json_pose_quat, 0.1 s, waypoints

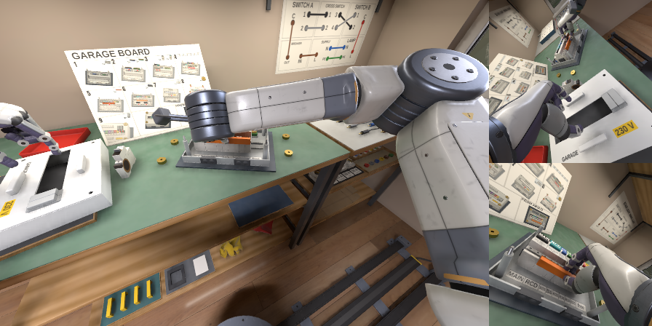R 548 35 76, 36 -4 -93, 92 -14 37, 5, tips 15 37 124, 24 57 126, 6 58 125, -10 43 56, -22 42 51. L 426 443 117, 1 -2 -100, -51 86 -3, 37, tips 15 -11 125, 15 -82 126, 6 -44 74, -10 -40 66, -21 -39 59. Base. Head -2 41. Camera 134 -3 336, 75 -3 -66, -4 -100 0
{"right": {"position": [0.548, 0.035, 0.076], "rotation": [0.135, 0.745, 0.640, 0.128], "gripper": 0.005, "thumb": [0.015, 0.037, 0.124], "index": [0.024, 0.057, 0.126], "middle": [0.006, 0.058, 0.125], "ring": [-0.010, 0.043, 0.056], "little": [-0.022, 0.042, 0.051]}, "left": {"position": [0.426, 0.443, 0.117], "rotation": [0.003, -0.266, 0.964, -0.014], "gripper": 0.037, "thumb": [0.015, -0.011, 0.125], "index": [0.015, -0.082, 0.126], "middle": [0.006, -0.044, 0.074], "ring": [-0.010, -0.040, 0.066], "little": [-0.021, -0.039, 0.059]}, "base": [0.000, 0.000, 0.000], "head": [-0.036, 0.720]}

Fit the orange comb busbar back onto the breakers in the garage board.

{"right": {"position": [0.548, 0.035, 0.078], "rotation": [0.136, 0.744, 0.642, 0.128], "gripper": 0.000, "thumb": [0.017, 0.058, 0.116], "index": [0.021, 0.043, 0.121], "middle": [0.006, 0.049, 0.121], "little": [-0.021, 0.040, 0.052]}, "left": {"gripper": 0.050, "thumb": [0.015, 0.001, 0.125], "index": [0.016, -0.098, 0.123], "middle": [0.005, -0.048, 0.086], "ring": [-0.011, -0.040, 0.070], "little": [-0.021, -0.038, 0.061]}, "head": [-0.024, 0.719]}
